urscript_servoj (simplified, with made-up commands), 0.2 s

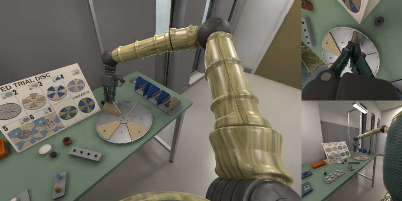R joints 115 38 54 93 -49 -68 2, 765 -155 94, -21 28 -94, 55 -76 -35, 6. Torso joints 605. Base. Head -31 41. Camera 123 -44 612, 65 -39 -65, -52 -86 0
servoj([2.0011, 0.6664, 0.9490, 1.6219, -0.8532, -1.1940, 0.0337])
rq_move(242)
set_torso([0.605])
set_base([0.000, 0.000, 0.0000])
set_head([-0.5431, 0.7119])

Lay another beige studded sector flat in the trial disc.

servoj([2.0004, 0.6648, 0.9490, 1.6201, -0.8533, -1.1934, 0.0333])
rq_move(153)
set_base([0.000, 0.000, -0.0001])
